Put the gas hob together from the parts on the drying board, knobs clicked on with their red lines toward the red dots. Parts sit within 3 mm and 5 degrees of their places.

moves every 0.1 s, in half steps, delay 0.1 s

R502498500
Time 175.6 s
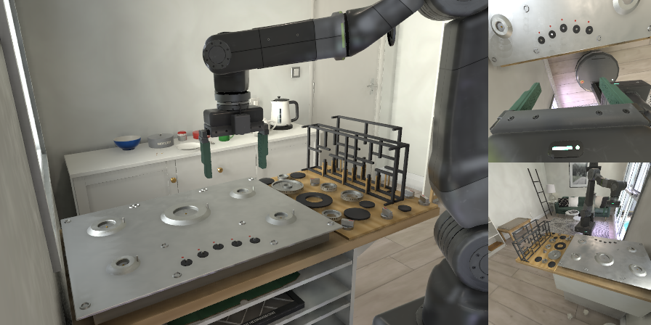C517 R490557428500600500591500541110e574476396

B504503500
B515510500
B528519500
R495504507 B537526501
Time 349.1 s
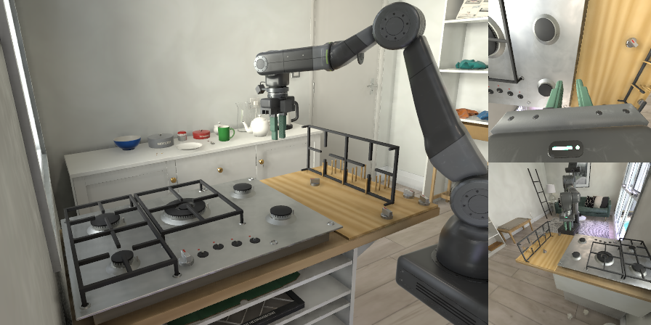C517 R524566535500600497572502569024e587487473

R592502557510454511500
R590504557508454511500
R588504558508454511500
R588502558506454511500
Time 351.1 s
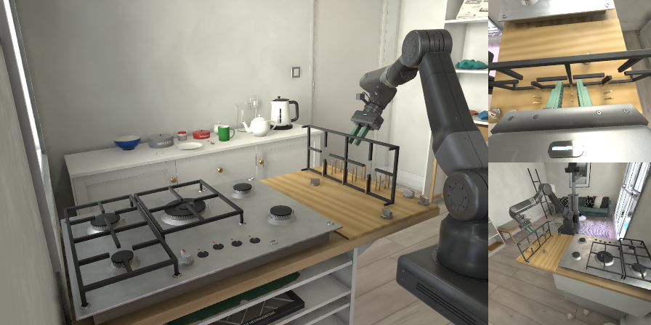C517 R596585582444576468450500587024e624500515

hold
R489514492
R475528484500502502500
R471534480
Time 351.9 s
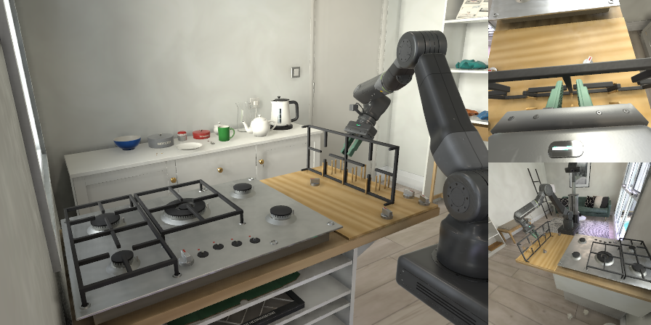C517 R588595577443576468451500587024e620501516

hold
hold
R500498498500500500476
R500498498
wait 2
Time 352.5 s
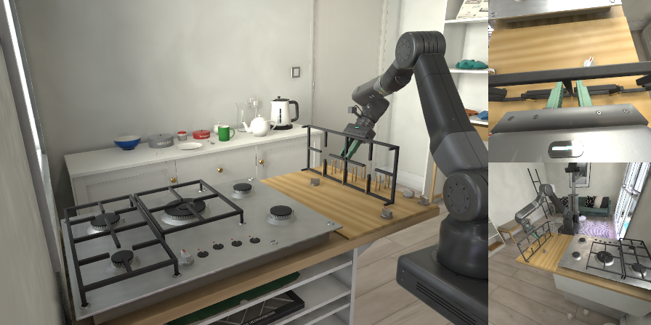C517 R587596577443576468451500587024e620501516

hold
hold
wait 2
R500470498
R500440498
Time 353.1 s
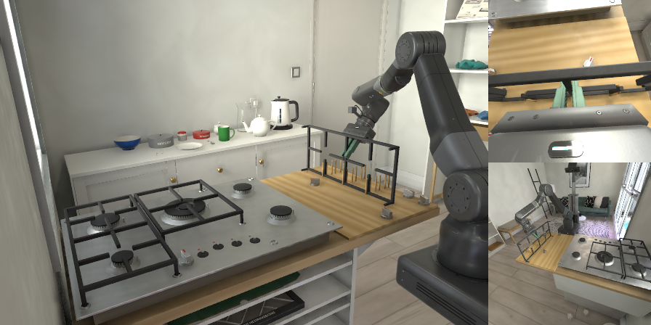C517 R587596577443576468451500587009e620501516

R500406498
R504388497504500497500
R500398498514500484500
R495422497522500468500
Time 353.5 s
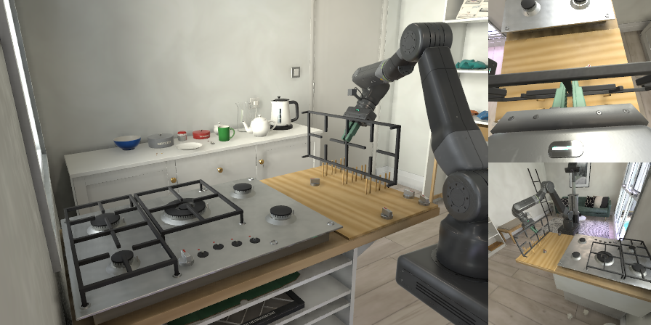C517 R587577577447579468451502587009e620496509

R489438492525500462500
R482446487524498460500
R459460472523498464500
R439476455520500471500
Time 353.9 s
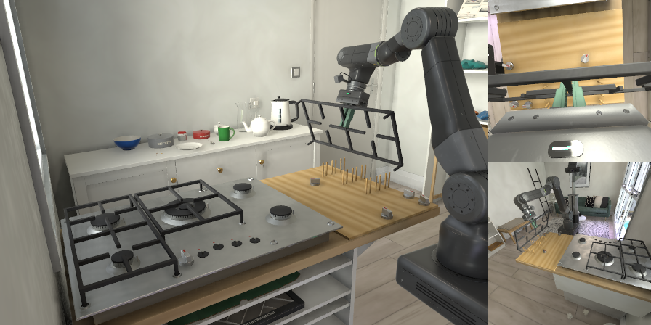C517 R584566575474595484451501587009e615488496

R425494443513500478500
R420504439510498484500
R420510439508496487500
R422510439508496487500
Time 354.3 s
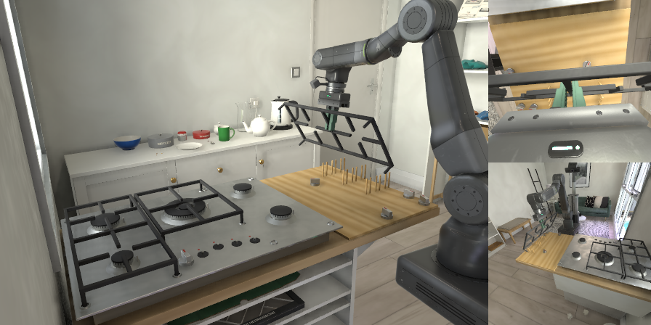C517 R567567563489599495451500587009e608483484

R422510439509498482500
R422512441511500480500
R422512441513498478500
R424512441515496476500
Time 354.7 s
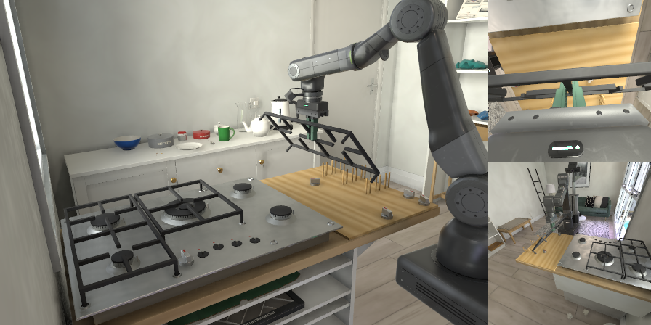C517 R550572549504600502452500587009e600483477

R426512440516498473500
R427512442516498471500
R427514444517498467500
R427514444519498465500
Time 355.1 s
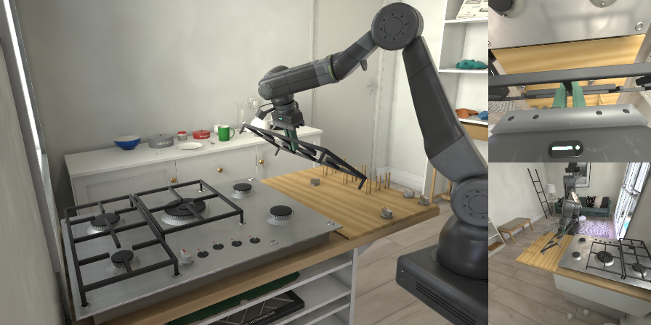C517 R533577537525596514451500587009e586487472

R427514444521498464500
R427512444521498464500
R429512444521498464500
R429516446521496464500
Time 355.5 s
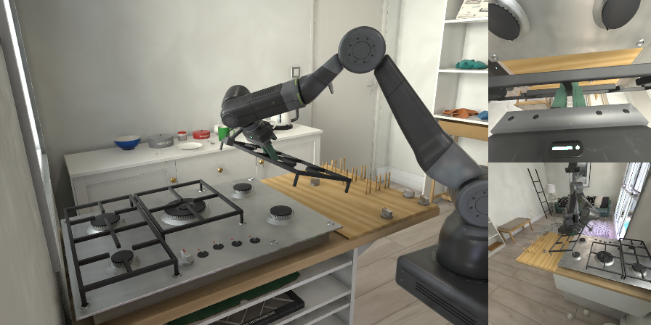C517 R518581526547584526451500587009e565499468

R438532453518496471500
R449548459513498478500
R472550474508500487500
R488540488503498493500
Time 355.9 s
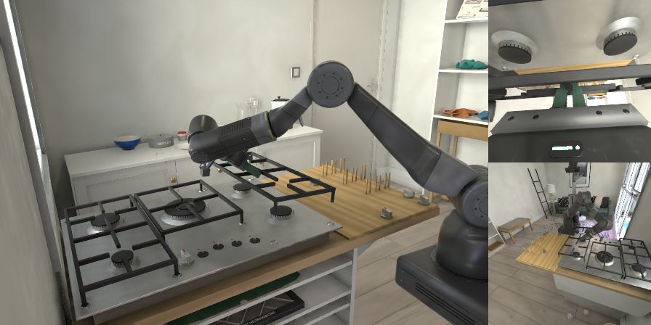C517 R502591515564567537451499587009e546516463

R500516498
hold
hold
hold
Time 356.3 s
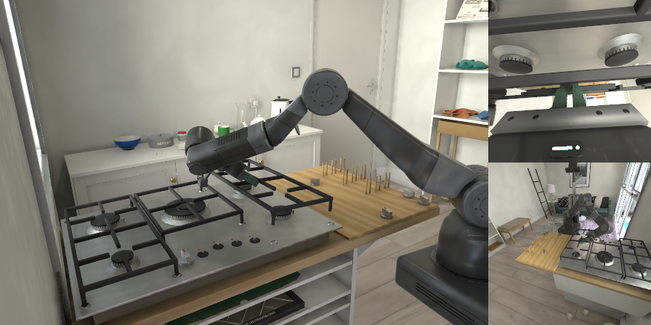C517 R502596514564567538450500586009e543521462

R502492498503502495500
hold
R504502497503500493500
R506522499506500489500
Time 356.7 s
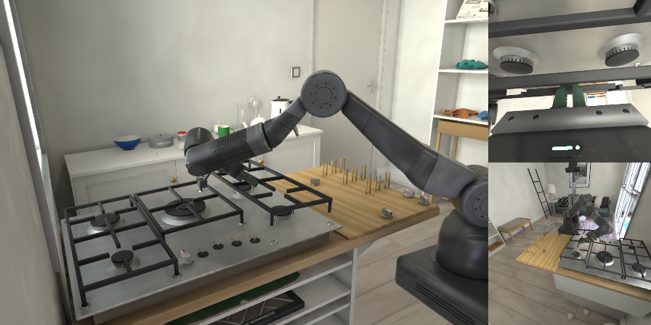C517 R501596514565566537451500587009e543522462

R506536499508502487500
R504532497504500489500
R504522497503500493500
R504514497
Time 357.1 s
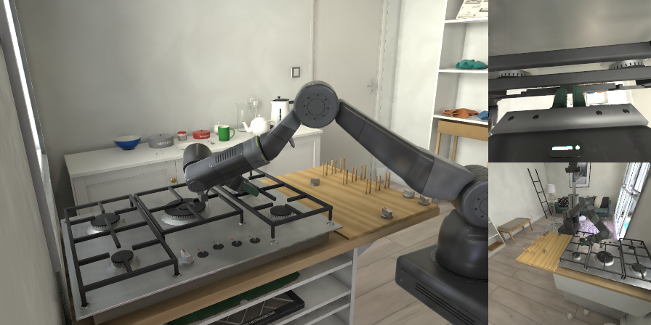C517 R502605514569560539451500587009e539528462

R502508498
hold
hold
hold
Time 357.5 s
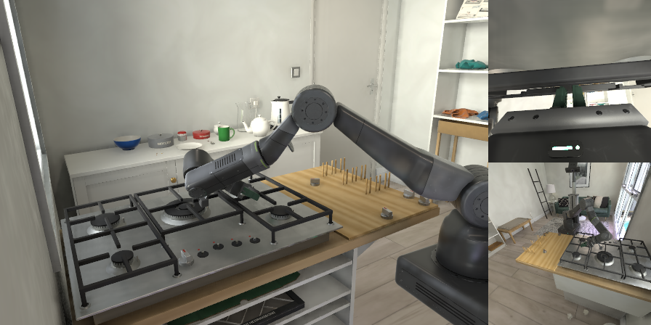C517 R502607514570559540451500587009e537530463

R502492498502500498500
hold
hold
hold
R502498500500500500515
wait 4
